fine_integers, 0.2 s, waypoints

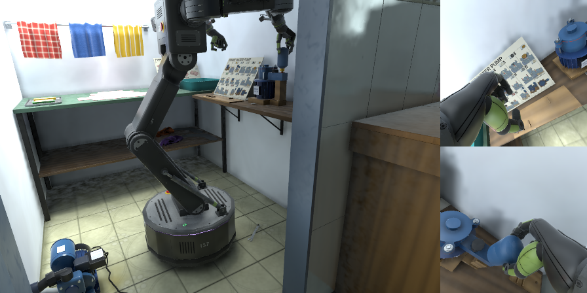R 570 -33 1048, -1 -1 -100, 98 21 -1, 50, tips 13 12 124, 24 78 125, 6 76 124, -10 41 57, -21 41 52. L 346 338 1064, 0 0 -100, -99 -15 0, 20, tips 17 -23 106, 17 -71 107, 6 -44 74, -9 -40 66, -22 -39 60. Base. Camera -316 -1296 1027, 35 88 -32, 93 -38 -3
56952,-3345,104775,-19675,-24446,174,4998,1305,1229,12430,2400,7839,12517,637,7614,12420,-951,4074,5743,-2149,4075,5207,34573,33832,106437,-23808,20446,37,1995,1669,-2264,10626,1695,-7133,10731,646,-4385,7410,-949,-4001,6616,-2170,-3919,5959,0,0,0

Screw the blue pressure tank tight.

57067,-3270,104872,-25022,-19145,-17,3514,1831,3364,12128,2296,6927,12405,626,7125,12355,-1037,4143,5676,-2142,4149,5139,34622,33871,106408,-23810,20450,30,1986,1668,-2281,10621,1693,-7137,10726,647,-4355,7362,-948,-4003,6624,-2159,-3919,5967,8,-6,1
